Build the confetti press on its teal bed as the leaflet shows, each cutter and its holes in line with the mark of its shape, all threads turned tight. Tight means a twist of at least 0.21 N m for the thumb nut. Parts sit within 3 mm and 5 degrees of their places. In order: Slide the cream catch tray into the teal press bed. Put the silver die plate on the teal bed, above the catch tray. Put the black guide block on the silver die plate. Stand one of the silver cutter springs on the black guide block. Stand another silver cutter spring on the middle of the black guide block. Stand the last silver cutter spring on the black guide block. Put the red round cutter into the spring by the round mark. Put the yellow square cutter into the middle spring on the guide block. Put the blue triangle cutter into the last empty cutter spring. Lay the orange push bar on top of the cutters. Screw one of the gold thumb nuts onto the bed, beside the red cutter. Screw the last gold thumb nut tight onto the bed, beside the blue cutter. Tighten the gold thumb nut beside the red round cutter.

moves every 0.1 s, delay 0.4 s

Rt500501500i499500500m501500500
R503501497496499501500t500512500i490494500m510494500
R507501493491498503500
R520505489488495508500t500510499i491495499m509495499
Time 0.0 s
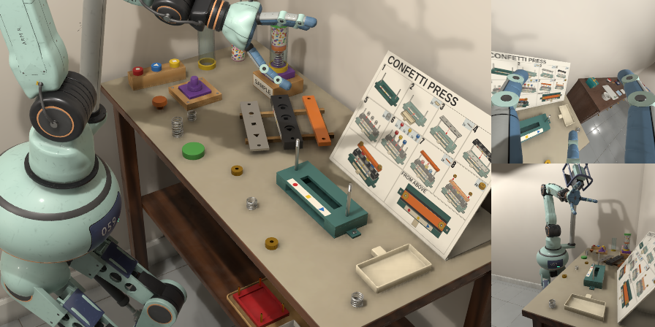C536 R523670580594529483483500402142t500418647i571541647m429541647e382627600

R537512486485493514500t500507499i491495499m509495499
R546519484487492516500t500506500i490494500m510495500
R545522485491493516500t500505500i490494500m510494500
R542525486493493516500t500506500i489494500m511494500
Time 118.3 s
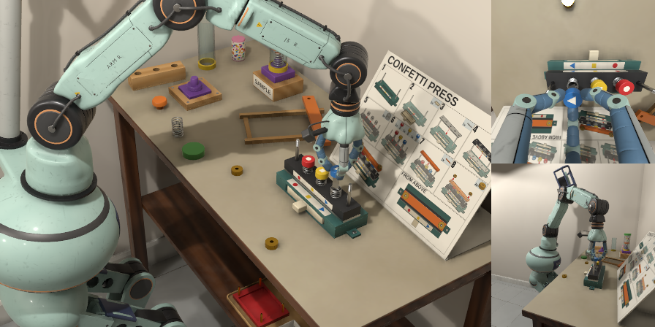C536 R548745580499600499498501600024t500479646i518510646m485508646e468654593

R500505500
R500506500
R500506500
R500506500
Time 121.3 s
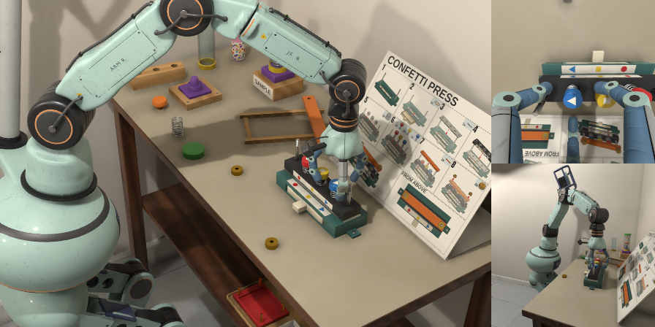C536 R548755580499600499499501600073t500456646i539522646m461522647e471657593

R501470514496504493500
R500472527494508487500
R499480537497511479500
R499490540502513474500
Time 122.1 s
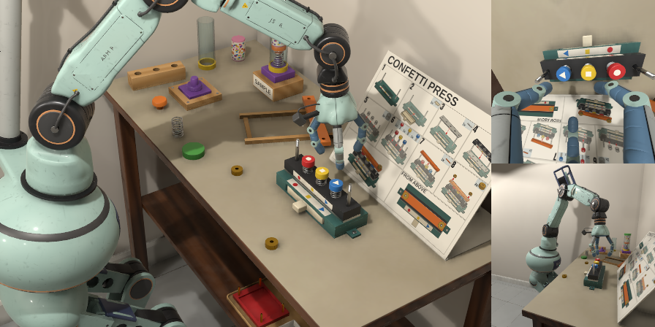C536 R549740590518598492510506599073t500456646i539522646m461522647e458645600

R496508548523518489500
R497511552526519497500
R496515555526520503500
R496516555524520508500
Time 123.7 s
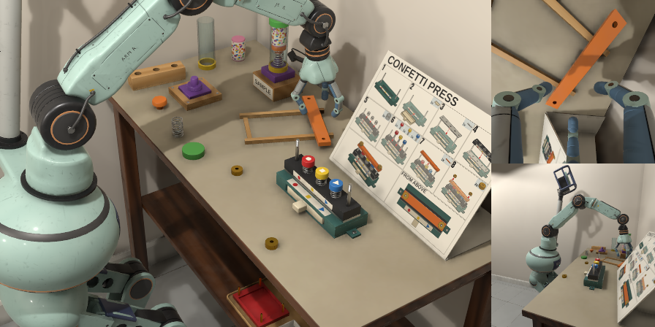C536 R546758665509600503598490520073t500456646i539522646m461522647e468664627

R500499500
hold
R500501500t500504500i496498500m504497500
R500510500
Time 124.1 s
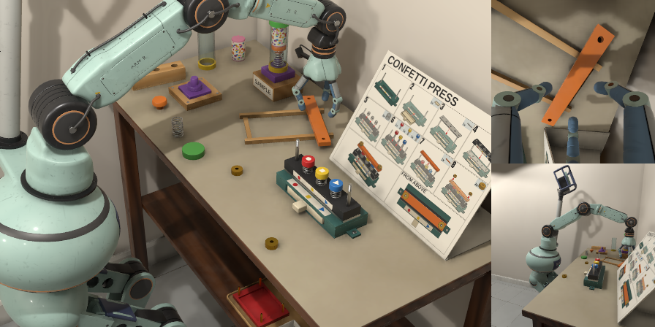C536 R547763672500600500599500511073t500456646i539522646m461522647e473675633

R500518500500499501500t500505500i496498500m504498500
R500521500t500504500i496498500m504498500
R501520500t500504500i496498500m505498500
R500512500t500504500i496498500m504498500
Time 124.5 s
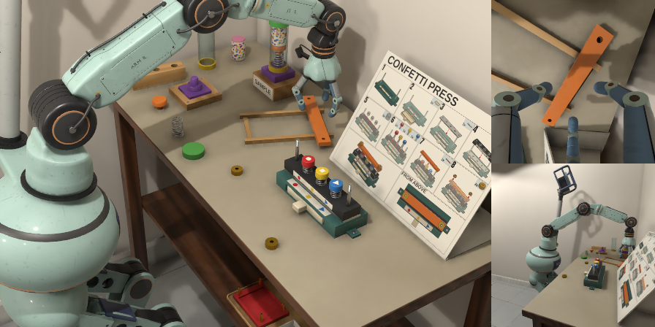C536 R547763672501600500599499511072t500456646i538522646m462522647e473675633

R500506500t500504500i496498500m504497500
Rt500504500i496498500m504497500
Rt500504500i496498500m504497500
Rt500504500i496498500m505498500
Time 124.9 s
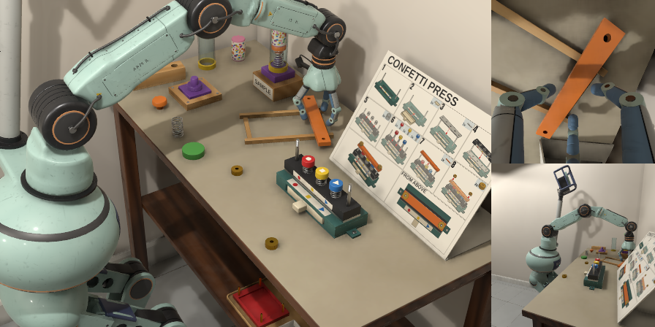C536 R547771672500600500599500512060t500462646i533519646m467519647e475679634

Rt500504500i496498500m505498500
Rt500504500i496498500m505498500
Rt500499500i496497500m500499500
Ri496497500
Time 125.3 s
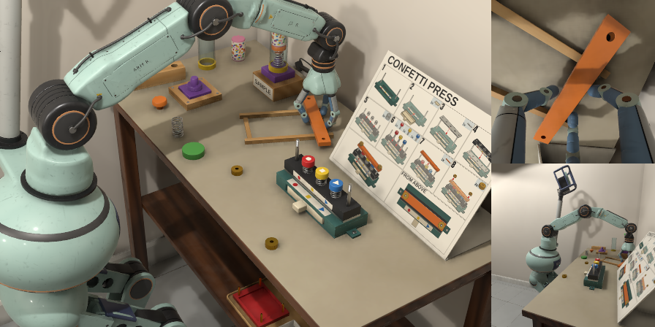C536 R547772673500600500599500512050t500467646i529517646m472516647e476680634

Ri496497500
Ri496497500
Ri496497500
Ri495496500
Ri495496499
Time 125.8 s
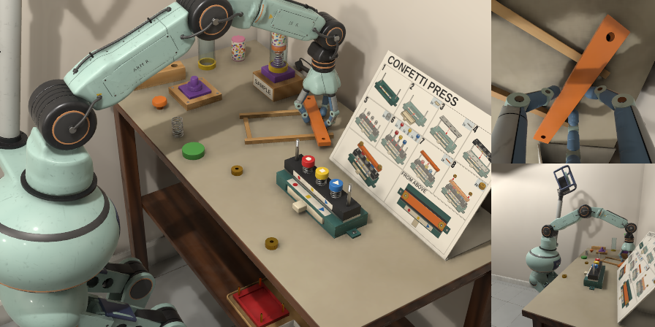C536 R547772673500600500599500512043t500468646i523514647m475515647e476680634

Rt500505499i494496497m506497498
Rt500511497i490493494m513493495
Rt500515495i486490491m517490492
Ri489490493m511492495
R500498500i492489496m505492498
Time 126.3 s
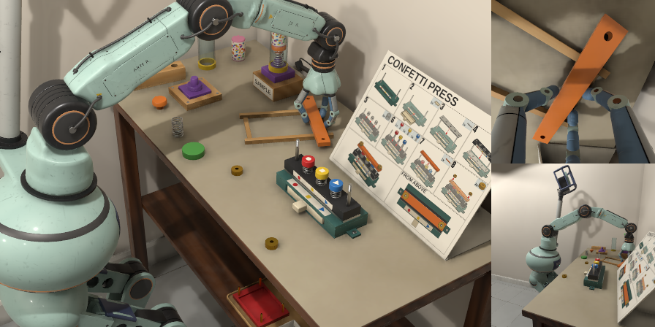C536 R547772673500600500599500512041t500467647i520512648m475514647e476680634

R499489500t500513496i497490497m500493499
R499478498t500512496i498490498m499493499
R495467488500499500500i494492496m505495497
R492460476500498500500t500512496i494493496
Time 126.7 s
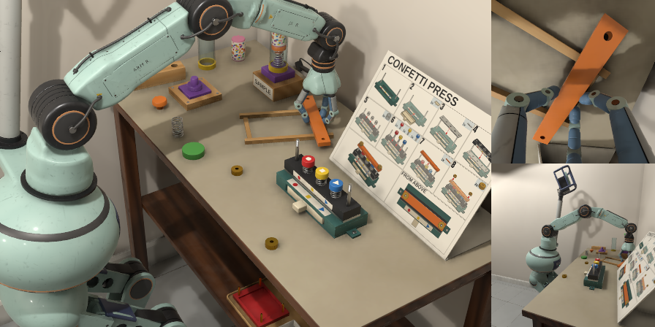C536 R547772672500600500599500512028t500468646i512511644m486511643e476680634

R493460464500495500500i495493496
R495465457500493500500t500511497m503495498
R499471453499492500500i496492497
R501473450499491500500
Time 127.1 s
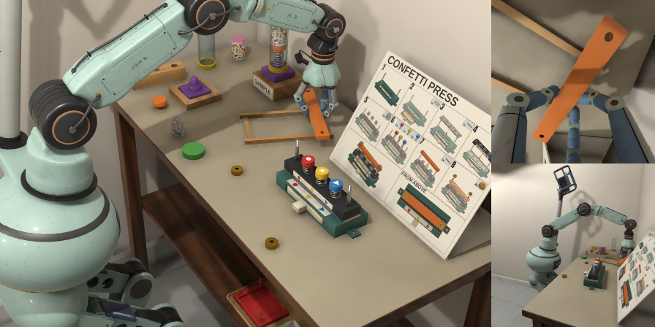C536 R546764670500600500599500513028t500468647i512511644m485511644e473674632

R502476449500490501500
R502479448500490501500
R503482446499490500500
R502485446499490500500
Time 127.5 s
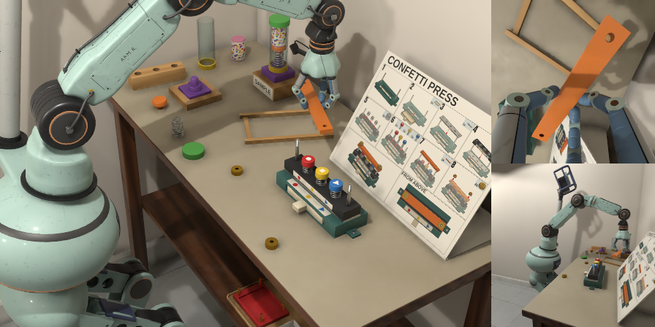C536 R544749652501600500598499522028t500468647i511511644m486511644e467659622

R502489446500490500500
R502493447500491500500
R501502451499493500500
R500509461499495500500i497492497m502495498
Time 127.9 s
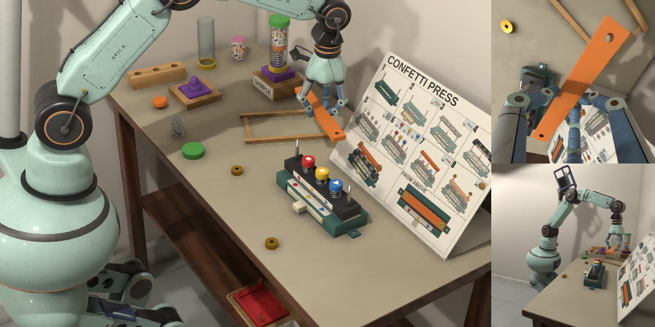C536 R544739629501600500593499537028t500468647i511511644m486511644e463651612

R500514476499496501500
R500516489
R500511496i497491497
Rm502496499
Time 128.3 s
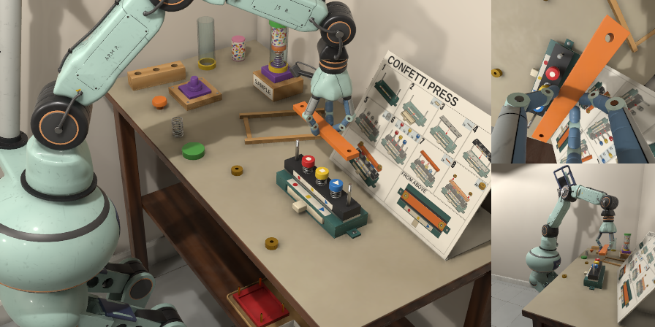C536 R545737606501600501587499549028t500468647i511511644m486511644e462649603

hold
Rm501495499
hold
R499499498
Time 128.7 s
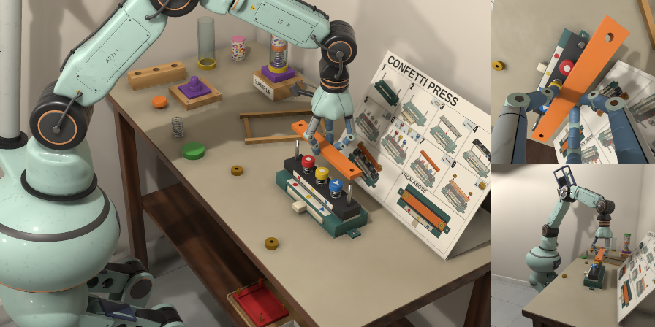C536 R545743599500600500585500552028t500468647i511511644m486511643e464650601

R498499495500500499500
R498499494
R498499495500499500500
R499499495499499500500
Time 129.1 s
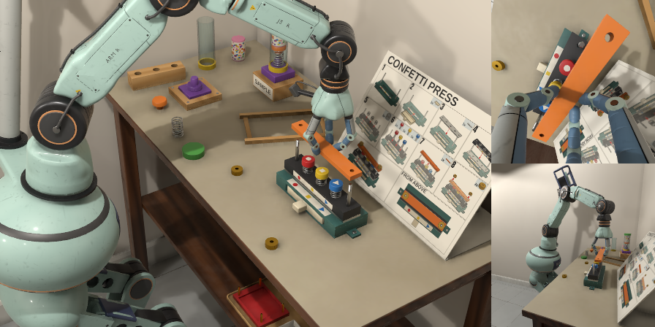C536 R545743599500600500585500552028t500468647i511511644m486511644e464650601

R499500495
R498500495i498491497
R498499494
R498499494500499500500
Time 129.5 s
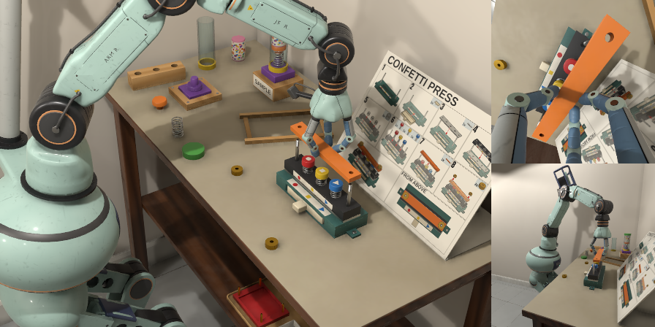C536 R544743597501600500585499552028t500468647i511511644m486511644e463649600

R499499495
R499500496
R499501496
R500501498
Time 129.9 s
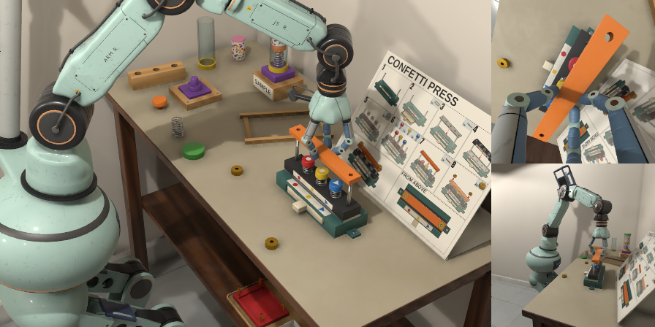C536 R543743595501600499585500553028t500468647i511511644m486511644e462649599

R500502500
R500503500
R500504500
R500504500
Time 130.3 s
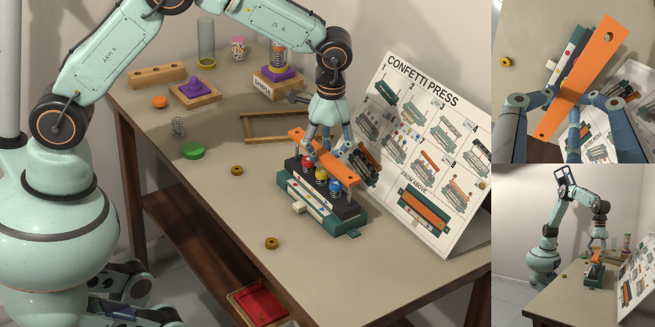C536 R543744593501600499585500553028t500468647i511511644m486511644e462648599

R500505500
R500505500
R500505500
R499505500
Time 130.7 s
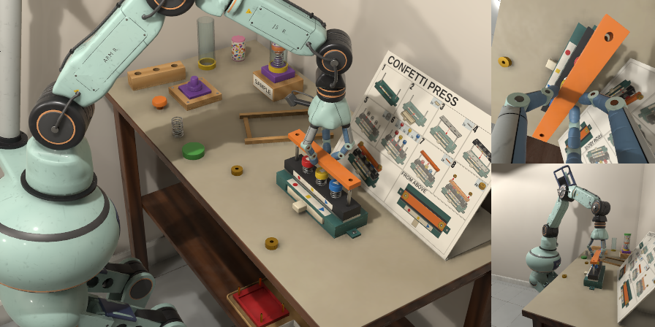C536 R543745593501600499585500553028t500468647i511511644m486511644e463649599

R499504500
R500503500t500512496i499491498
R501502500
hold
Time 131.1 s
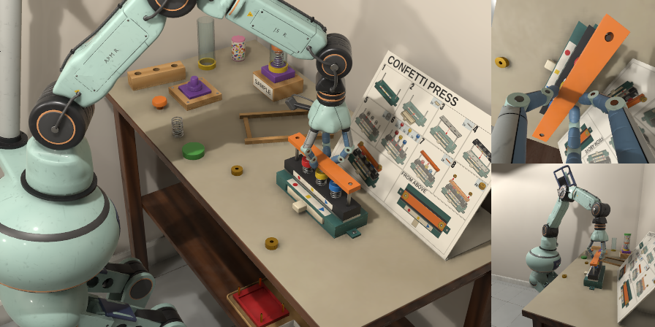C536 R543747593501600499585500553028t500468647i511511644m486511644e463650599

R499500500
R498500501
hold
R500499501
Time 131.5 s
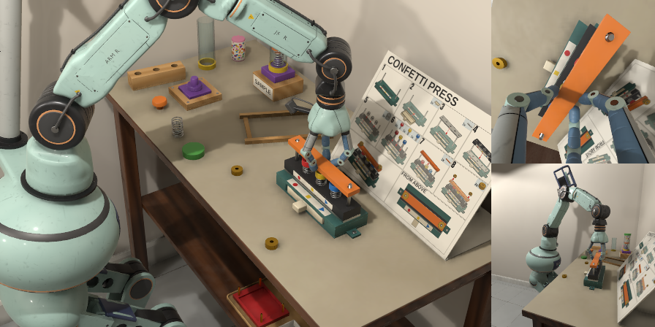C536 R543749593501600499585500553028t500468647i512511644m486511644e464650599

R500499500
R500500498
hold
R500501500
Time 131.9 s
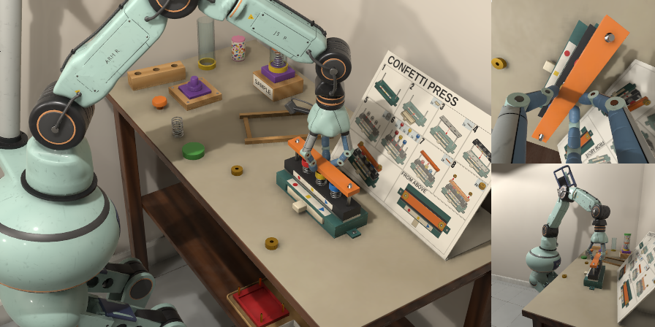C536 R543750593501600499585500553028t500468647i512511644m486511644e464650599

hold
hold
hold
R500502500499500499500
R500504500
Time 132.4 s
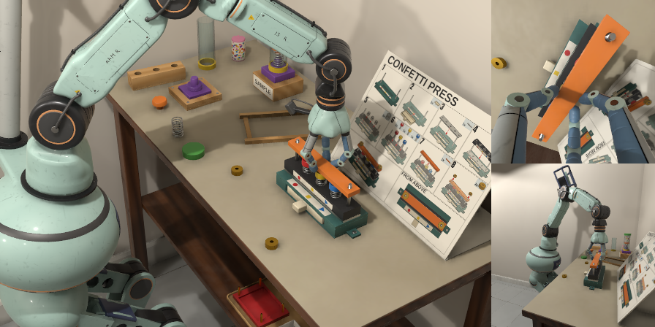C536 R543750592501600499585500553028t500468647i512511644m486511644e464650599

hold
hold
R500500500
hold
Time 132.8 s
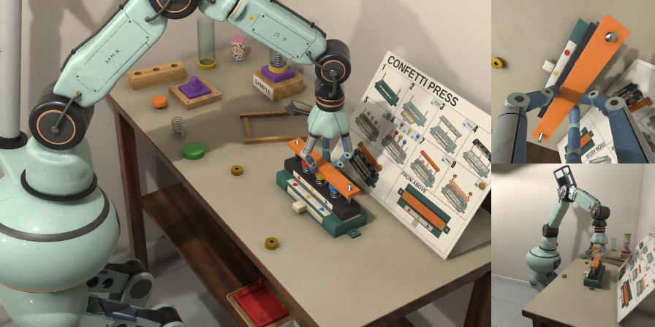C536 R543751592502600499585499553028t500468647i512511644m486511644e464650599

Rt500509497i499493498m500497499
Rt500503499i500497499m500499500
Rt500499500i501501500m499501500
Rt500497500i503502500m497502500
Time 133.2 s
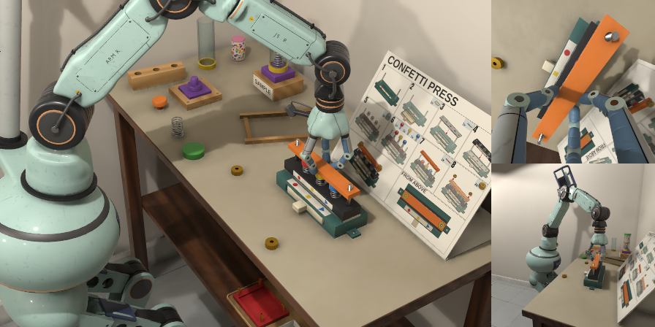C536 R543751592502600498585499553028t500468647i512511644m486511644e464650599

Rt500495500i505502500m495502500
Rt500493500i517507502m487505502
Rt500497500i515505502m488505502
Rt500503500m491504502
Rm495502501
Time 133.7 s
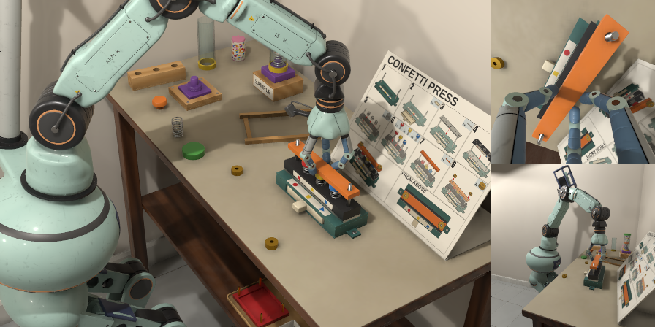C536 R543751592502600498585500553033t500465647i513513644m484512644e464650599

Ri502500501
R500499500i502500500
R500497500m499500500
R500493500
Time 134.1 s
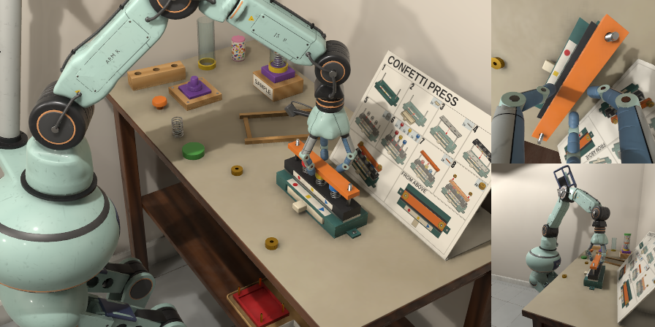C536 R543751592502600498585500553053t500462647i528517646m472517646e464650599

R499485500
R498476501499499499500
R489473505496498492500
R479475509493496485500
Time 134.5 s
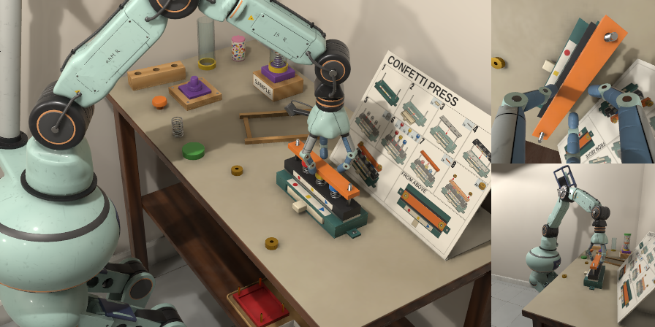C536 R543750592502600498585500553054t500464647i530518646m470518646e464650599

R472483511495493479500
R470493512498490475500
R470501512499489474500
R469507514499488476500
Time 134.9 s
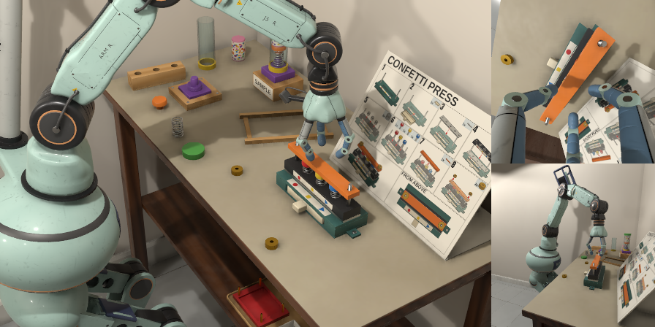C536 R540741594510599494583495555054t500464647i530518646m470518646e457645600

R463515517497484482500
R459523521495480490500
R459529524493478501500
R461533525490478511500
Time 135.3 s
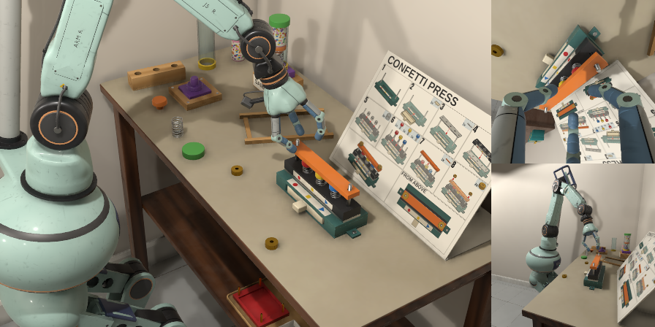C536 R530738599542591494570472566054t500464647i530518646m470518646e432631603

R468530523490481522500
R474526520491484530500
R478523520494486532500
R479521517497488529500
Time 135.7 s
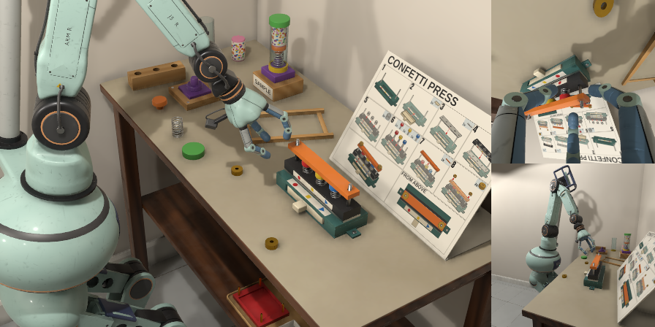C536 R511748609554584502541471587054t500464647i530518646m470518646e422628603

R482517513499491520500
R485513511499494511500
R491508506499497505500
hold
